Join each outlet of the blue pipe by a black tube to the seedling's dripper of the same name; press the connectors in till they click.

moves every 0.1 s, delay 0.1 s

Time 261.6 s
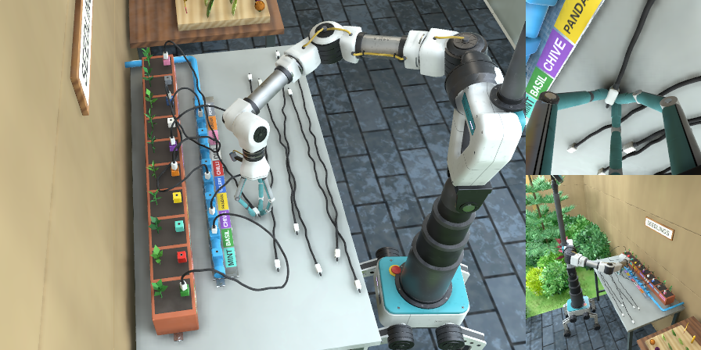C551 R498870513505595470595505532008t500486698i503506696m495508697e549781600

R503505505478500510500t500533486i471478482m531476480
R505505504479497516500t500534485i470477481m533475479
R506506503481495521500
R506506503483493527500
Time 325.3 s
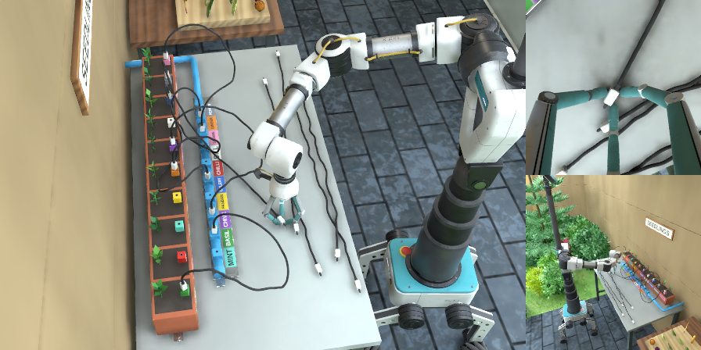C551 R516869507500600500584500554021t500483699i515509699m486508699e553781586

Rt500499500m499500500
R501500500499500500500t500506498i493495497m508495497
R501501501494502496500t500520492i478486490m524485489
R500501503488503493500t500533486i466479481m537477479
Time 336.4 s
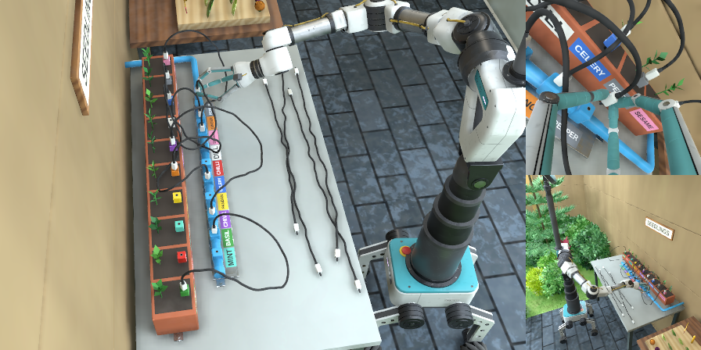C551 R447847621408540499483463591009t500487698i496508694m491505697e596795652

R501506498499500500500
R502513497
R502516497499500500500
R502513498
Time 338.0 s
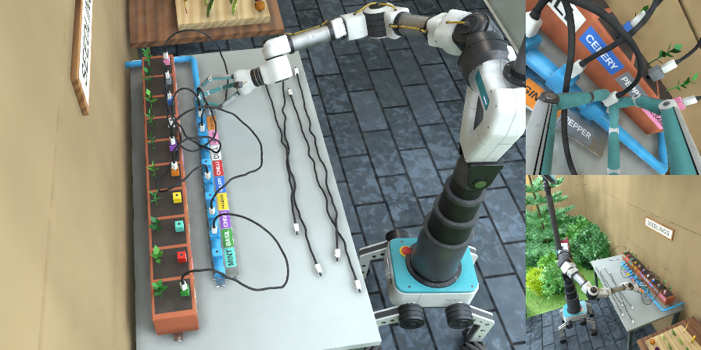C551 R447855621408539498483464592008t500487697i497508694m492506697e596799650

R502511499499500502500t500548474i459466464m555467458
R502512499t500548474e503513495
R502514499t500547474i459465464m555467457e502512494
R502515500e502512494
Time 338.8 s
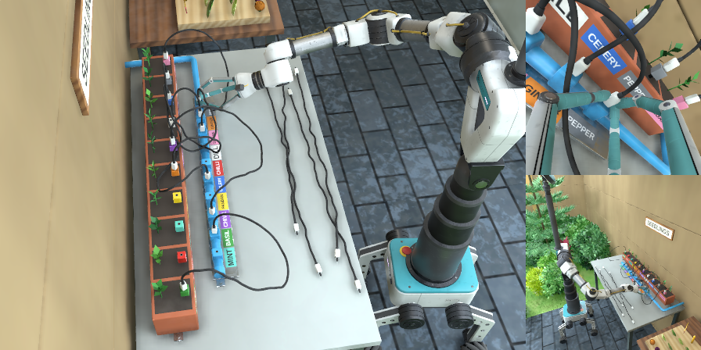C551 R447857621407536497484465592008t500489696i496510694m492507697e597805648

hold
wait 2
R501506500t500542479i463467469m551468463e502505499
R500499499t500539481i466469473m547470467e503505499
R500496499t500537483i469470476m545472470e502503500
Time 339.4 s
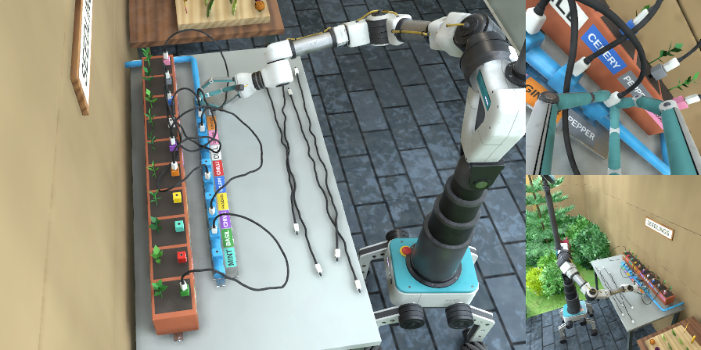C551 R447857621407536497484465592008t500489696i496510694m492507697e597806647

R501495499t500535484i471471478m543473472e501499501
R501495499t500534485i473473479m542474474e500498501
Rt500534485i474473480m541475474e499498500
Rt500533485i475474480m541476475
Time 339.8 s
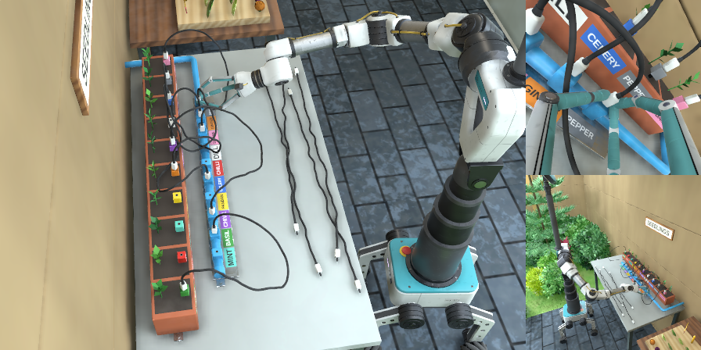C551 R447857621407538498483465592009t500488697i496509694m491506698e598806648

Ri475475481m540476475
hold
Rt500532486i476476482m539477476
Rt500523491i486482490m529483485
Rt500504499i507494501m507496497
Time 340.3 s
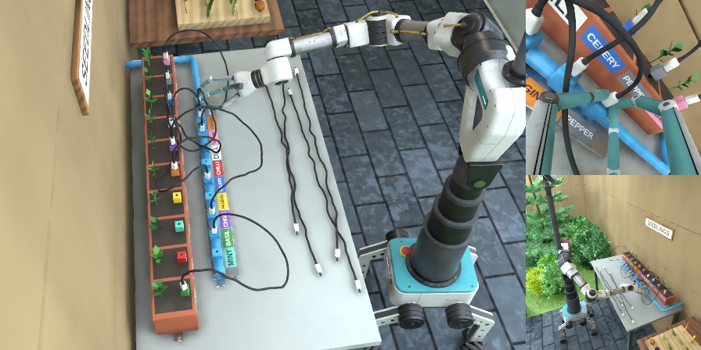C551 R447857621407538498483465592009t500488697i496509694m491506698e598806648

Rt500491502i522503505m491505501
R500497497t500489502i522507505m488507501
Rt500490502i520505504m487507502
Ri509500501m495502501
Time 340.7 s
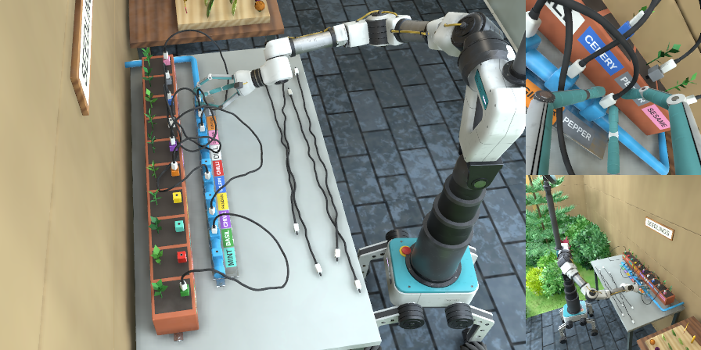C551 R447856621407537498484465592031t500477699i516513699m481511699e598806648

Ri503498501
R502500499499501500500i500498500m502499500
R502499499493503500500
R502499500486506500500t500501500
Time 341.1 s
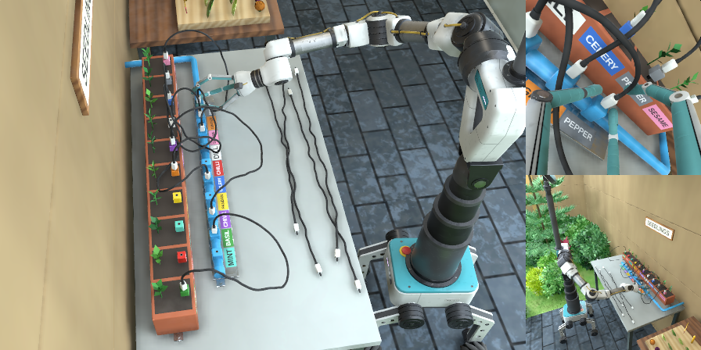C551 R447856621407537498484466593036t500474700i521512700m479512699e598807647

R502498500481508500500
R503498500480508500500
R505496499486506500500
R508494499t500503500i498499500m502497500
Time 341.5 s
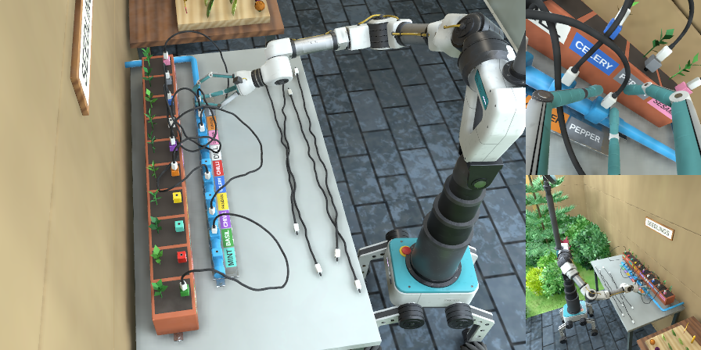C551 R448856621407537498492487599035t500476700i521512699m481513700e600809646

R514491498t500505499i495497499m504496499
R520487499500500500500t500516495i481489493m518488493
R528480499500500498500t500527490i467481485m532481485
R533473500500500497500t500496502i505503503m494503503
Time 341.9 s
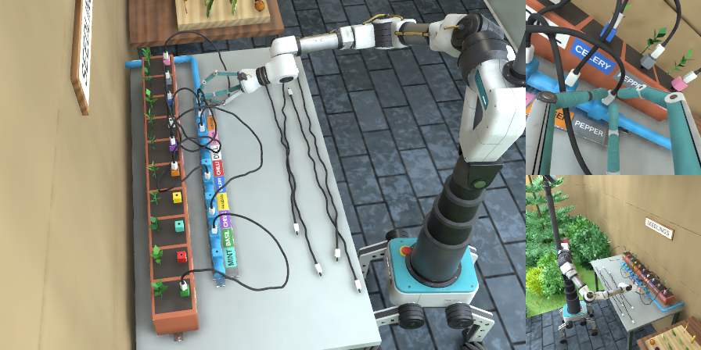C551 R452853621407537498494490599004t500489696i507504695m494504695e604810648

R537465499500500495500i513509506m487509506
R539461499500500493500
R538452499501499491500e517458529
R536446499500499490500
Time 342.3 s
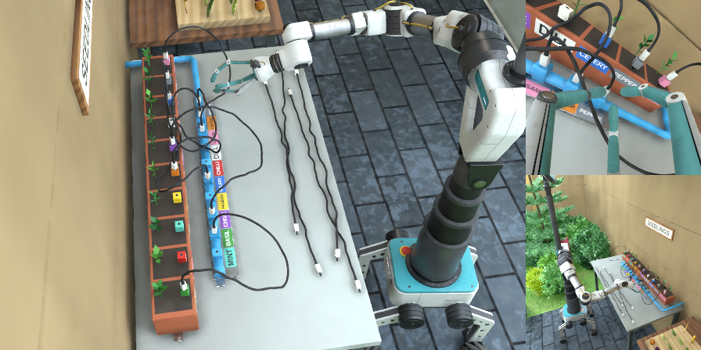C551 R465841622410543498494491599026t500481700i517510699m484510700e612804657

R531439498500500489500
R528436495498500489500
R524441487495500488500
R523451479490501488500
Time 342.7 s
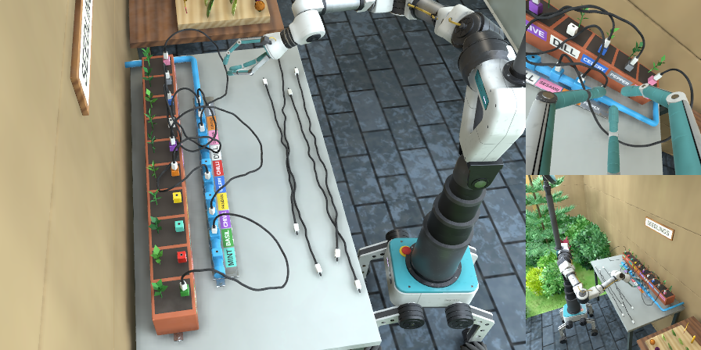C551 R476821621416554498493492599027t500481700i517510699m483510700e615789665

R521466468484503487500
R521479459479504486500
R521489450476505485500
R521494446474506485500
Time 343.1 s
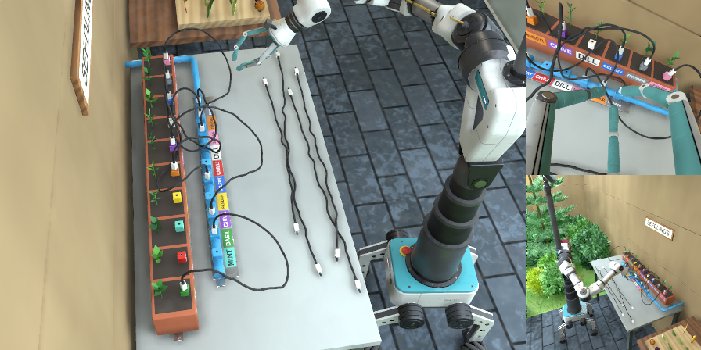C551 R484810609426566489497513599027t500481700i517510699m483510700e611785664

R522497442474507483500
R523497440475507482500
R524498437477507480500
R524498435479507479500
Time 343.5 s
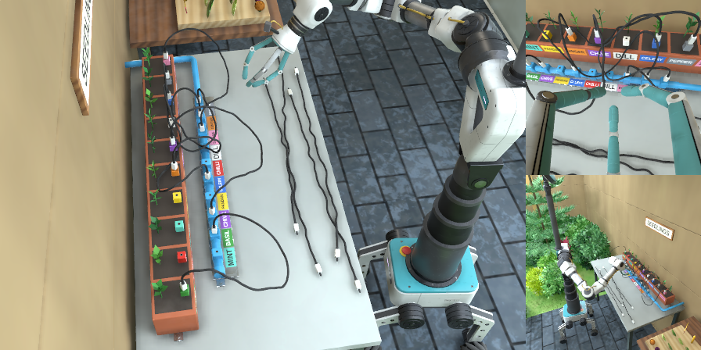C551 R493810588439574472511542590027t500481700i517510699m483510700e603790659

R524498433481507478500
R525498431483508477500
R525498430486508476500
R526499429489508476500
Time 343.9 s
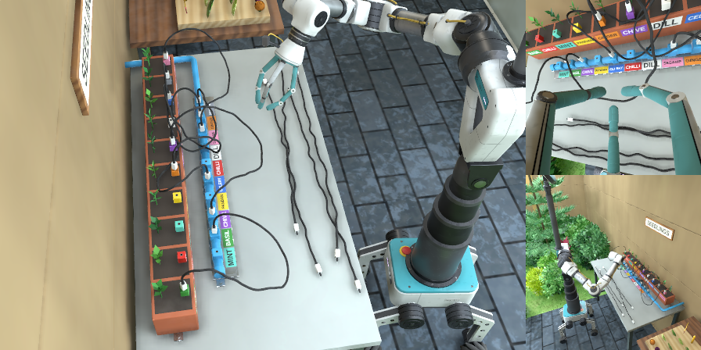C551 R503810564457581459533556576027t500481700i517510699m483510700e591794649

R526498428492509476500
R526499427494510477500
R526498427498510477500
R527498426500511478500
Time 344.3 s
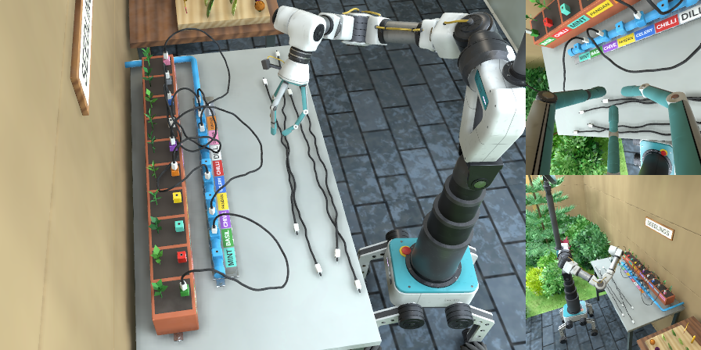C551 R512810542474586455554551567027t500481700i517510699m483510700e576795633

R527498426503511480500e462486443
R528499425505512482500e465478443
R528500426508513484500e467468443
R527503426510514485500e470463440
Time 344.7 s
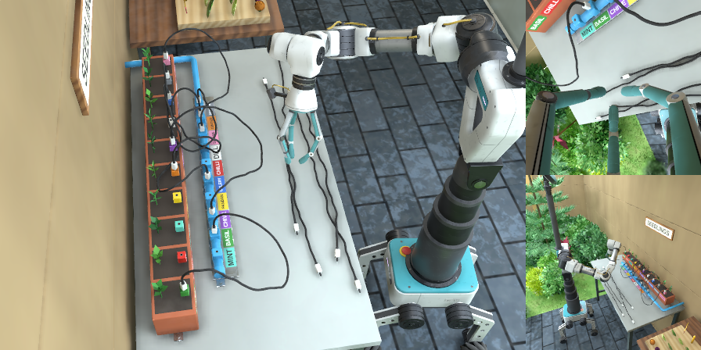C551 R523810513493592461575531558027t500481700i517510699m483510700e562791612

R527509428511515488500e476466438
R526517431512515490500
R525528435512515493500
R524537439512515495500
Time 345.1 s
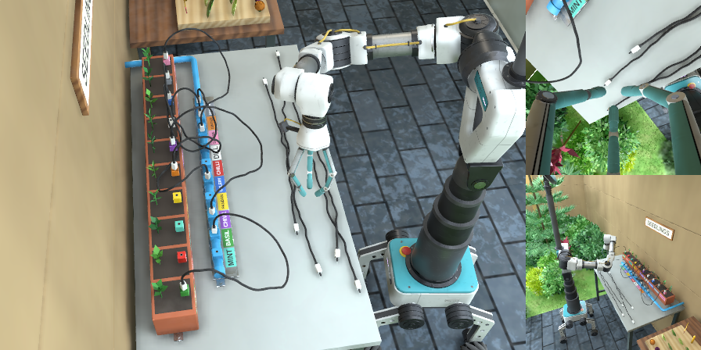C551 R533815489501597475588511547027t500481700i517510699m483510700e552779589

R522545443512515497500
R521550447512515499500
R518555455511514500500
R514556465510512501500
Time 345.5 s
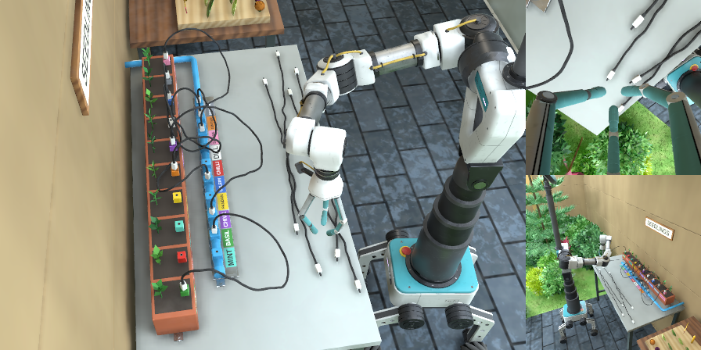C551 R541831470502599490595501531027t500481700i517510699m483510700e553780565

R509554478507510501500
R505548488505507501500
R503536495503505501500
R502524498
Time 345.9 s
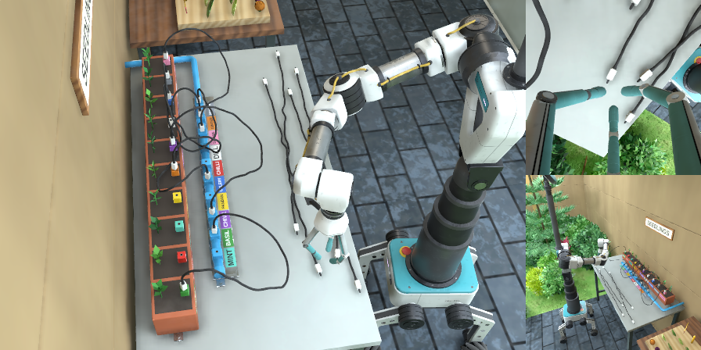C551 R544850463501600500598499519027t500481700i517510699m483510700e557785552

R501512499
hold
hold
hold
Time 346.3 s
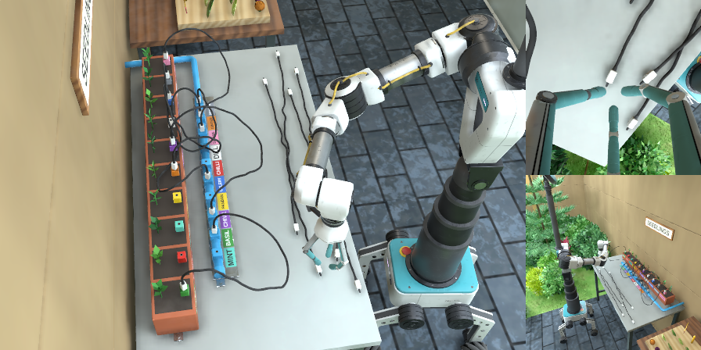C551 R544854462500600500598500518027t500481700i517510699m483510700e558788550

R501499500
hold
R501499501
hold
R500500501
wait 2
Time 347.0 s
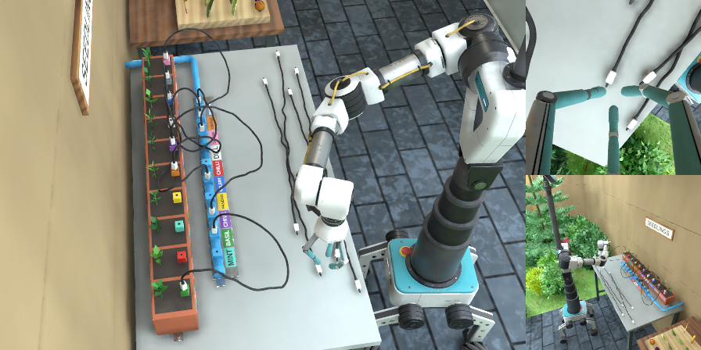C551 R544854463500600500598500518027t500481700i517510699m483510700e558788551

hold
R500506501500498500500
R498513503500497500500
R495523506500495500500
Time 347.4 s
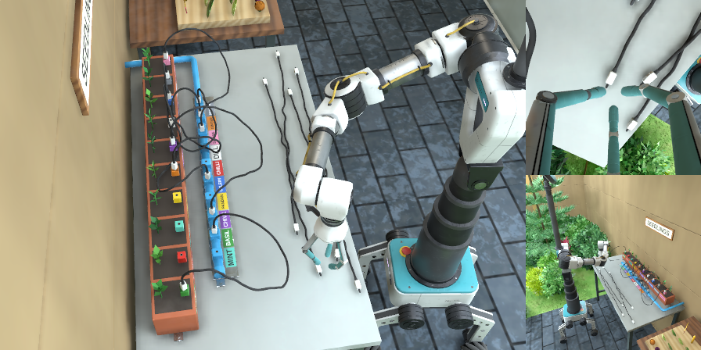C551 R543855463500600500598500519027t500481700i517510699m483510700e558788551

R493528507500494500500
R495529506500495500500
R498525503
R500519501
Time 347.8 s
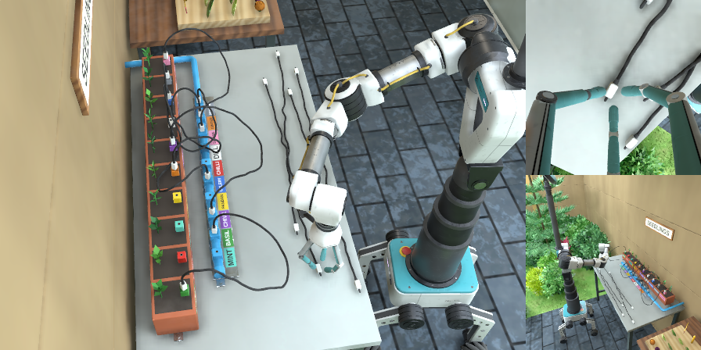C551 R541865465501600500597499525027t500481700i517510699m483510700e559792553

R500514500
Re503507499
hold
hold
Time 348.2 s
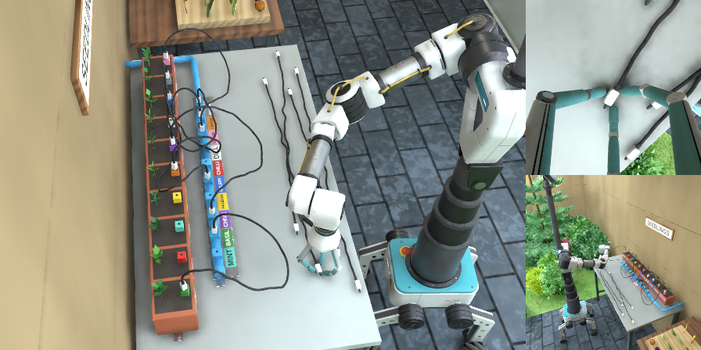C551 R541869465500600500597500526027t500481700i517510699m483510700e560794553

hold
Rt500503500i498498500m502498500
R501500499t500505500i496497500m504497500
Rt500505500
Rt500505500i496498500m504497500
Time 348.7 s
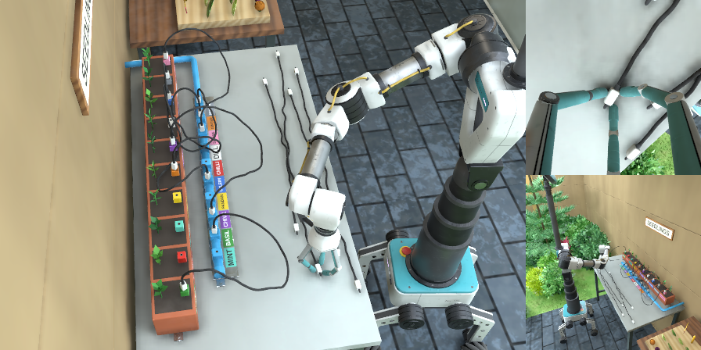C551 R541869465500600500597500526021t500484700i515509700m486509700e560795553

Rt500507498i492495497m508495497
R501500500499499500500t500520492i476486489m524485489
R501501502493498498500t500532485i464478480m538477478
R500501504486497497500t500536482i470476481m532475480
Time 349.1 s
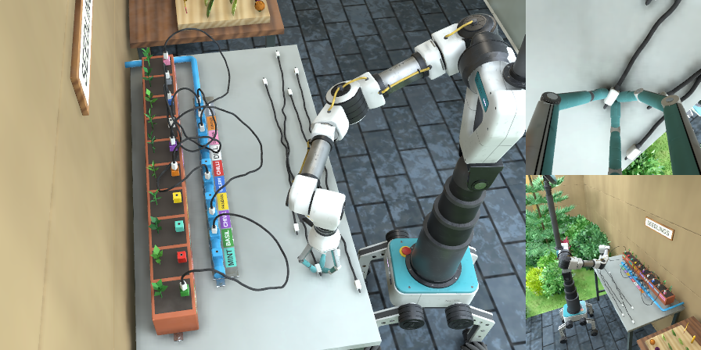C551 R541869465500600499596500526008t500486699i504507696m496507697e560795553

R499501506481494496500i468477480m532476479
R500501506479490496500t500532485
R500502505478486498500i469476480
R500503505477483500500
